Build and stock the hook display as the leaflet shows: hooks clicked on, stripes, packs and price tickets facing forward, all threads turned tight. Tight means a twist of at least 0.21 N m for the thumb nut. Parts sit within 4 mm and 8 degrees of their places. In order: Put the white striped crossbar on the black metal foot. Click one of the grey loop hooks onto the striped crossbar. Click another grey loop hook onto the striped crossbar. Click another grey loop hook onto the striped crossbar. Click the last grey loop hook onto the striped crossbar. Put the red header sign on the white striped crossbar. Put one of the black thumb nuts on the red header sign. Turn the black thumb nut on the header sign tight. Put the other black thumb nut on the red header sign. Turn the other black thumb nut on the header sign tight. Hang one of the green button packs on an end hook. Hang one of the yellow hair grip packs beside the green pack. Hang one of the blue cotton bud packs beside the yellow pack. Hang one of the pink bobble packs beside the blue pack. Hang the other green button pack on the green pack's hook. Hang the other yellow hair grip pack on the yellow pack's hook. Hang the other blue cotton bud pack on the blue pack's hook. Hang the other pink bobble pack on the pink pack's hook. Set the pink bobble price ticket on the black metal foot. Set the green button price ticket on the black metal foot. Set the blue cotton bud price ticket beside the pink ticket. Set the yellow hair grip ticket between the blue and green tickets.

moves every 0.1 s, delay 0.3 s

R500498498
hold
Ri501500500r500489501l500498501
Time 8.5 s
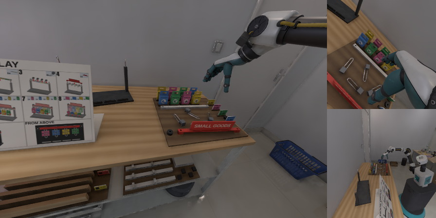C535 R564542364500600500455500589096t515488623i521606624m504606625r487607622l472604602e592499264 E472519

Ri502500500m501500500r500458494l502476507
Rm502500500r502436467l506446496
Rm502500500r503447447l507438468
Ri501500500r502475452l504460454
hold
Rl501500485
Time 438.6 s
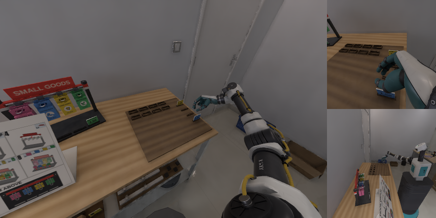C540 R565613388435570472455494589015t515532624i524562625m506562625r490540566l479539559e596583302 E469533

hold
hold
hold
hold
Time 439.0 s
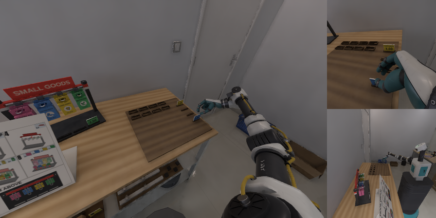C540 R568619388434570472456494590015t515532624i524562625m506562625r490540566l479539559e595584301 E469533

hold
R499497497
hold
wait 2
R499507497
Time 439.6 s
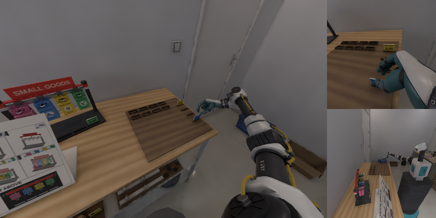C540 R568618388434570472456494590015t515532624i524562625m506562625r490540566l479539559e596584301 E469533

R498516496
R498519497
R499514497501501499500
R499506497
hold
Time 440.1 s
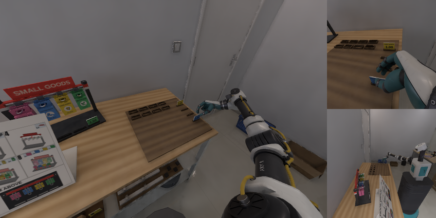C540 R568623387434570472456494590015t515532624i524562625m506562625r490540566l479539559e594586301 E469533

R499497498500500500500
hold
R499498498
Rt500504500i500495500m500496500
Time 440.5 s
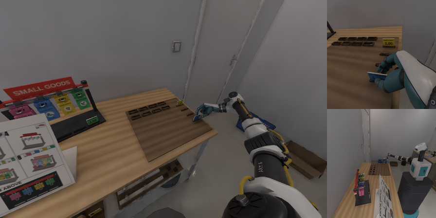C540 R568626387435571473457494590015t515532624i524562625m506562625r490540566l479539559e595587301 E469533

hold
Ri500495500
Rt500503500i500495500m500496500
Rt500503500i500495500m500496500
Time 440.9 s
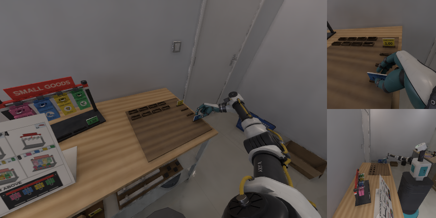C540 R568626387435571473457494590011t515534624i524560625m506560625r490540566l479539559e594587301 E469533

Ri500495500
Rt500503500i500496499m500496500
Rt500499500i500499499m500496500
Rt500501500i500498500m501500500
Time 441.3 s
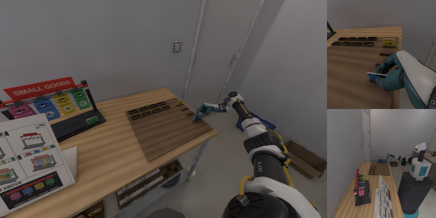C540 R568626387435571473457494590002t515537624i524554626m506555625r490540566l479539559e594587301 E469533

Rt500506498i499497499m500499499
Rt501513496i498494498m500498498r500500497l500500497
Rt501515495i498493497m499495497
R499496497i498493497r500500497l501500497
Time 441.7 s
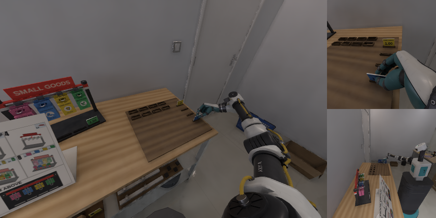C540 R568626387435571473457494590001t515537625i524553626m506553625r490540566l479539559e594587301 E469533

R498486498i498492497m500494497r500500497l501501498
R493477499500499500500r500500497l501501498
R475476500499498500500l500500498
R455481501498497500500m499495498r500500497l500500498
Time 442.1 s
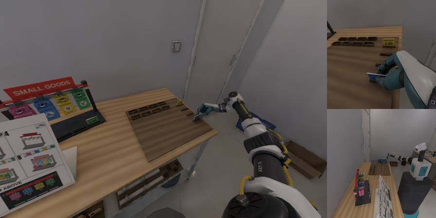C540 R568626387434571473456494590000t515539624i524552625m506553624r490540563l479539556e595586301 E469533

R442486501498497500500
R435489500499497500500r500501497l500501498
R434492498499497500500
R433493497
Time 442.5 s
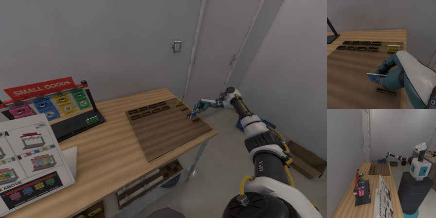C540 R555617388436570469454496588000t515539624i523552625m506553625r491540559l479540554e593588302 E469533

R434494496499499500500t502513495r499501499l500501499
R433495494
R434496493
R436497492r500502499l500500499
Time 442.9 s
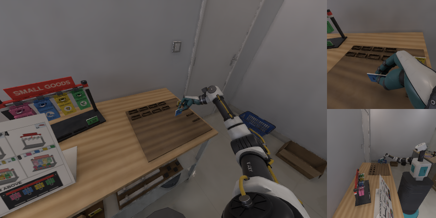C540 R527615388437570466450497587000t515539624i523552625m506553625r491541557l479541552e581599306 E469533

R442497492
R449497492
R457497492501501500500
R467497494
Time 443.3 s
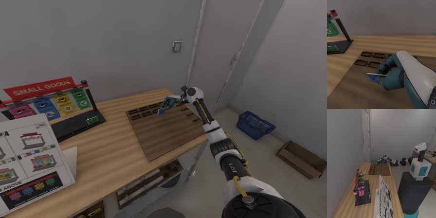C540 R500614386437569465450498587000t515539624i523552625m506553625r490542556l478542551e562610308 E469533

R482497496
R494498498
hold
hold
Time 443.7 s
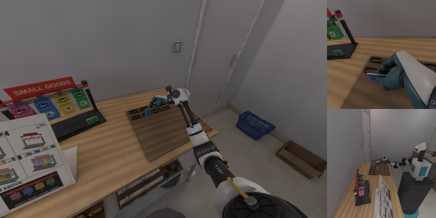C540 R484614384437570466451497587000t515539624i523552625m506553625r490543556l478542551e550614308 E469533

hold
hold
R500499499
hold
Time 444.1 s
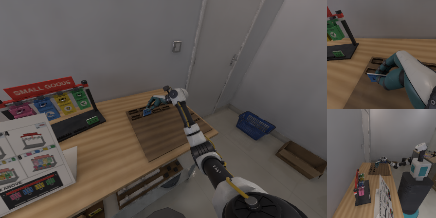C540 R483614384437570466451497587000t515539624i523552625m506553625r490543556l478542551e550614308 E469533

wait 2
B499498504
B498491516
R500498499 B497481533
B497473548
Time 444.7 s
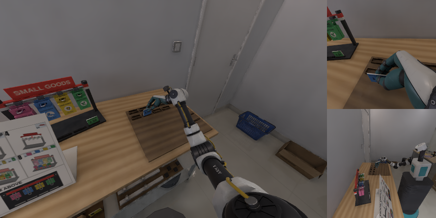C540 R483614384437570466451497587000t515539624i523552625m506553625r490543556l478542551e550614308 E469533

B496467559
B495465563
B495466562
B496469557
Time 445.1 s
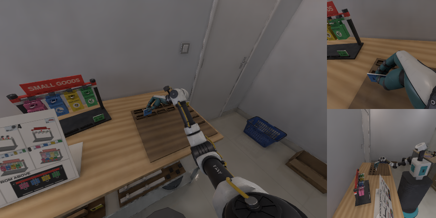C540 R484614384437570466451497587000t515539624i523552625m506553625r490543556l478542551e550614311 E469533

B497475545
B498484528
B499494511
hold
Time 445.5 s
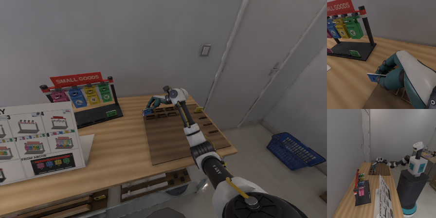C540 R483614384437570466451497587000t515539624i523552625m506553625r490543556l478542551e548614309 E469533

hold
hold
hold
hold
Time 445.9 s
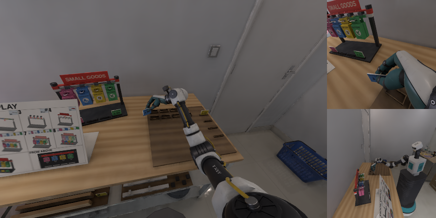C540 R483614383437570466451497587000t515539624i523552625m506553625r490543556l478542551e549614308 E469533

hold
hold
R497498498
R488497498
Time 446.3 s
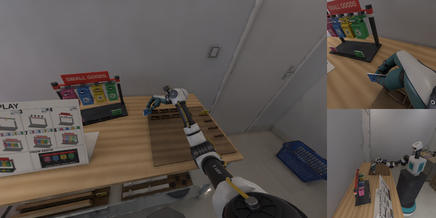C540 R483614384437570466451497587000t515539624i523552625m506553625r490543556l478542551e550614308 E469533

R477496497
R463496495
R452496494499500499500
R444496491499501499500
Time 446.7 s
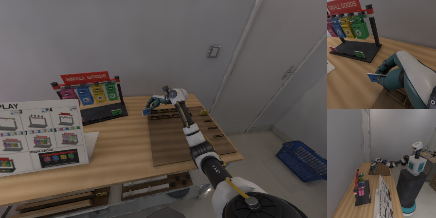C540 R480614384437570466451497587000t515539624i523552625m506553625r490543556l478542551e545614309 E469533

R440495489500502499500
R439496487501502500500
R438496486502503500500
R438497485
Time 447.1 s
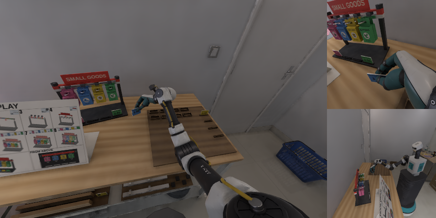C540 R460613381437570466451499587000t515539624i523552625m506553625r490543556l478542551e523614307 E469533

R438497485501503499500
R439498486501504499500
R439499486502504500500
R442502490502504500500
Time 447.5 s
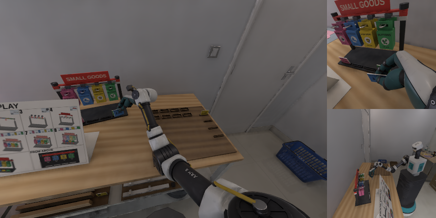C540 R434612376436570469454498589000t515539624i523552625m506553625r490543556l478542551e502610300 E469533

R449506496502505500500
R458508503502505501500
R467509507502505501500
R482512506502504501500
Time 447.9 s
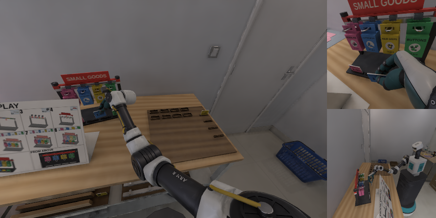C540 R409613372435571473459497591000t515539624i523552625m506553625r490543556l478542551e487602295 E469533

R494514502
R500510500
R501502500
Rt502512496m500494497
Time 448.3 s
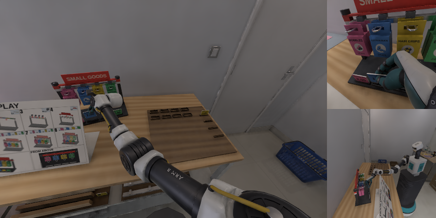C540 R397618375433571478464494593000t515539624i523552625m506553625r490543556l478542551e483595296 E469533

hold
R501498499500501500500
R501500499499502500500
R501501499497503499500
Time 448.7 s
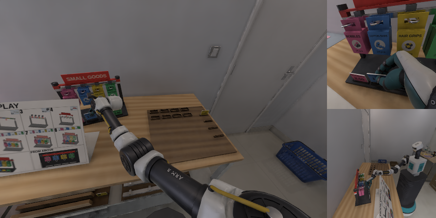C540 R397620375433571479464494593000t515539624i523552625m506553625r490543556l478542551e483595296 E469533

R501502499497504499500
hold
R500500498499502500500
hold
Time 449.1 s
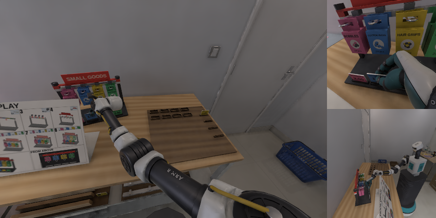C540 R397621375433571479467497594000t515539624i523552625m506553625r490543556l478542551e483595295 E469533

hold
hold
R500500498500499499500
R500501498
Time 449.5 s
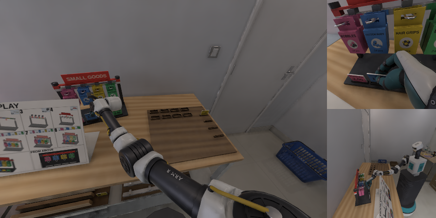C540 R397622375432570480470498595000t515539624i523552625m506553625r490543556l478542551e483596295 E469533

R500501499
R500501499500499500500
R500502498
R500503498500500500500
R500504498
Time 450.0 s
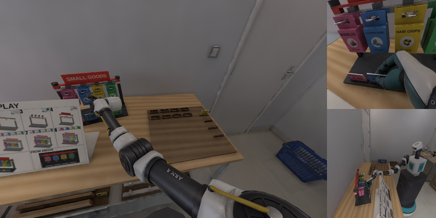C540 R397623375433571479469499595000t515539624i523552625m506553625r490543556l478542551e483595296 E469533

R500504498
R500502498
hold
hold
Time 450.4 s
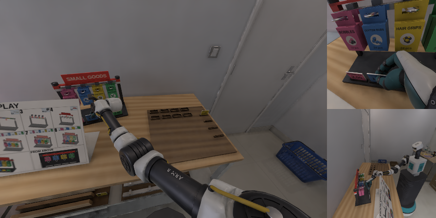C540 R397625375433571479468499595000t515539624i523552625m506553625r490543556l478542551e483595296 E469533

hold
Rt502509497i499495498m499496498
Rt501503499i500498499m500498499
Rt500499500i500501500m500501500
Rt500497500i500503500m500503500
Rt500495500i500505500m500505500
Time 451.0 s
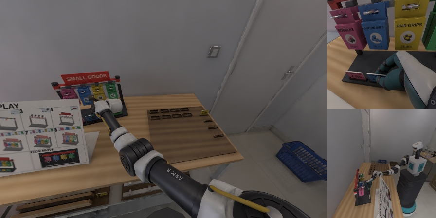C540 R397625375433571479469499595000t515539624i523552625m506553625r490543556l478542551e483595296 E469533

Rt500493500i500510500m500508500r500498504l500499504
Rt500496500i500508500m500506500r500499504l500499503
Ri500505500r500498507l501498506
R500496498r500500504l500500503
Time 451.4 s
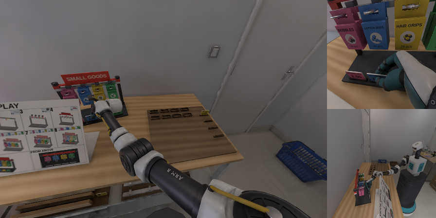C540 R397625375433571479469499595006t515535624i524555625m506557625r490543556l478542551e483595296 E469533

R500486498r500500504l500500503
R503474498r500500502l500500502
R518471498500499499500r500500502
R535476497500499498500
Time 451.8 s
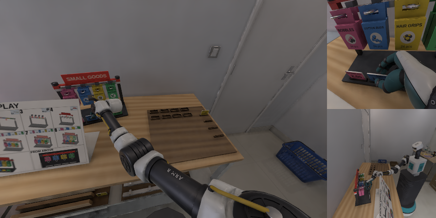C540 R397625375433571479469499595015t515532624i524562625m506562625r490541563l478540556e483595295 E469533

R551482500500499498500r500499501l501500501
R561485503500499498500r500499501
R566489508500498498500
R568492511500498498500r500500501l500499501
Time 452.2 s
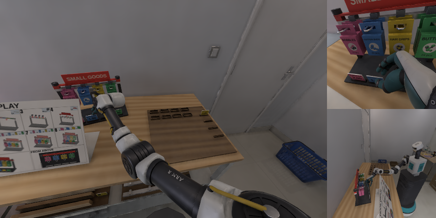C540 R407614375434572479468499595015t515532624i524562625m506562625r490541565l478540558e488603294 E469533

R567495513500499497500
R566496514
R567497514501499498500
R566498514501499497500
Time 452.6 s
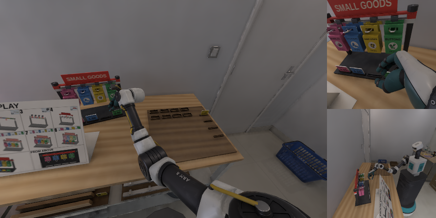C540 R435611379436574478467500594015t515532624i524562625m506562625r490540566l479539559e503612300 E469533

R566498514
R566498514500500498500
R566499513500501498500
R566498512501501497500
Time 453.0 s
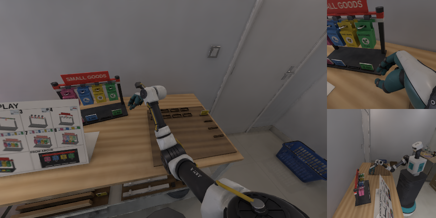C540 R463610385439576479466500594015t515532624i524562625m506562625r490540566l478539560e526615307 E469533

R567499511501501497500
R566498511501502498500
R567498511501502498500
R566498509501502497500
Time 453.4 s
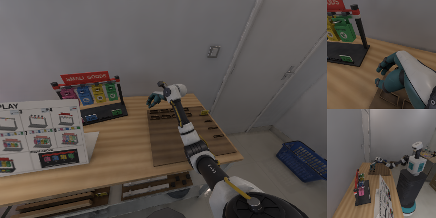C540 R491610391442579480468500595015t515532624i524562625m506562625r490540566l478539560e552611310 E469533

R567499508502502497500
R566499508502503498500
R567498507502503498500
R568498506502504497500
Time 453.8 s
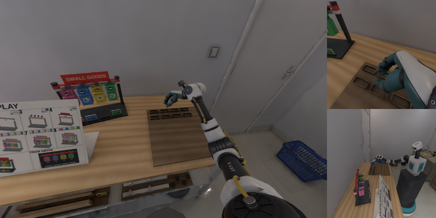C540 R520611395444581483470500595015t515532624i524562625m506562625r490540566l478539560e576602307 E469533

R566499504502504497500
R567500503502505497500
R564500501503505498500
R560501500504505498500
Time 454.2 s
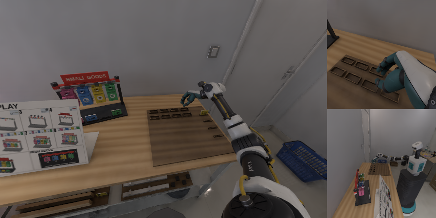C540 R548611399446583488475498597015t515532624i524562625m506562625r490540566l478539560e592589303 E469533

R554502499504504498500
R545503498503504498500
R527508497
R510514497
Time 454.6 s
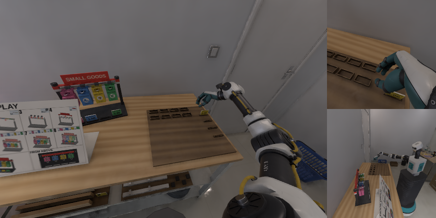C540 R575612401448585495482494598015t515532624i524562625m506562625r490540566l478539560e600579299 E469533

R500512497500500499500
hold
hold
hold
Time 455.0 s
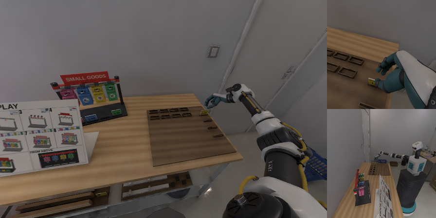C540 R585617401449586498484493598015t515532624i524562625m506562625r490540566l478539560e600579298 E469533

R499498498
hold
R499502497500501500500
R499510497
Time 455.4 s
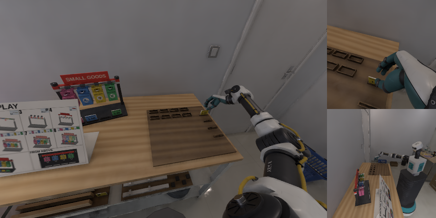C540 R585618401450586498484493598015t515532624i524562625m506562625r490540566l478539560e600579298 E469533

R498515497501501500500
R498516497
R499511497
hold
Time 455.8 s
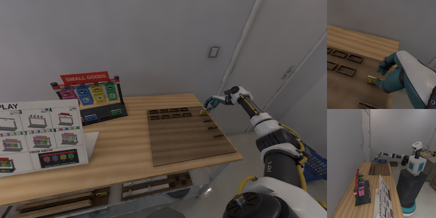C540 R585621401450586499485493599015t515532624i524562625m506562625r490540566l478539560e600581298 E469533

R499499498500500500500
hold
R499498497
hold
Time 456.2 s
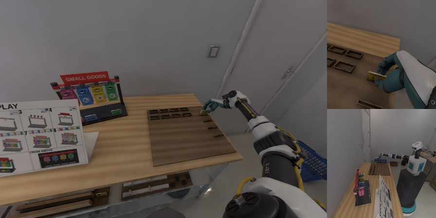C540 R584625401449586500485492599015t515532624i524562625m506562625r490540566l478539560e599582298 E469533

hold
hold
hold
R499497497
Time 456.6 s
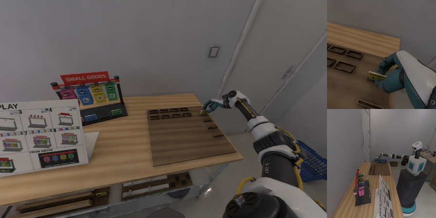C540 R584626401449586499485492599015t515532624i524562625m506562625r490540566l478539560e599582298 E469533

R499496497
hold
R499497497
R499498497
Rt500503500i500496500m500498500
Rt500504500i500495500m500496500
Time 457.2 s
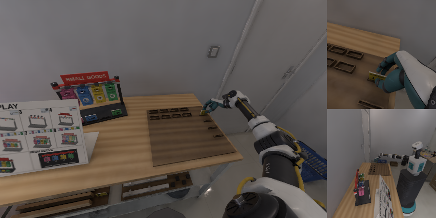C540 R584625400449586499485492599015t515532624i524562625m506562625r490540566l478539560e600582297 E469533

Ri500495500
Rt500504500i500495500m500496500
Rt500504500i500495500m500496500
Ri500494500m500496501
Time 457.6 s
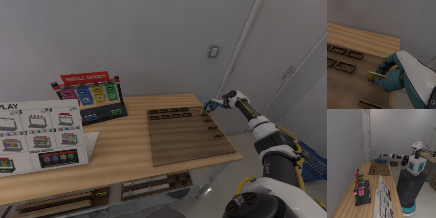C540 R584625400449586499485492599008t515535624i524558625m506559625r490540566l478539560e600582297 E469533

Rt500504500m500496500
Rt500499500i500499499m500495500
Rt500504499i499497499m500499499
Rt501510497i498495498m500497498r500500497l501501498
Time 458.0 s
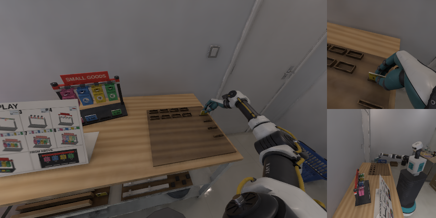C540 R584625400449586499485492599001t515538624i524553626m506554626r490540566l478539560e600582297 E469533

R499497498t501516494i498493497m500496497
R498489498r500500497l501500497
R495478497i498492497m499494497r500500497l501500497
R478476497499498500500t501513495i498491497r500500497
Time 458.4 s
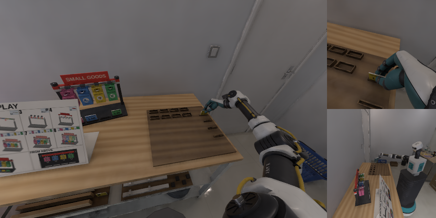C540 R584625401449586499485492599000t515539624i523552626m506553625r490540564l479540558e600582297 E469533

R458482497497495500500r500500497l500500498
R442488496497494501500r500500497l500500498
R435490496497494501500
R433492494497494500500r500501497l500501498
